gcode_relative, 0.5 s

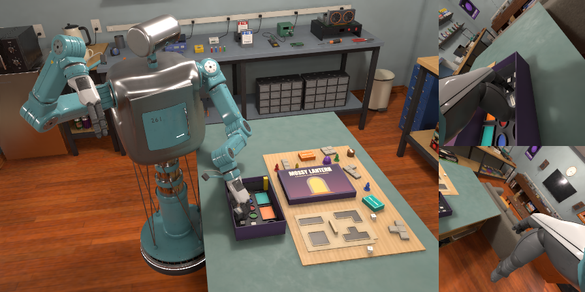R 489 -287 474, 0 0 -100, 100 0 0, 96, tips 15 -12 123, 21 106 124, 4 106 125. L 603 102 27, 1 3 -100, -99 -15 -1, 27, tips 15 -18 124, 15 -76 125, 7 -44 74. Base. Camera 1437 -329 958, -76 33 -56, 44 90 -6

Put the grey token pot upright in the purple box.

T2 G91 G1 X-0.1 Y-0.1 Z8.5 A0.0 B0.0 C0.0 S26.8
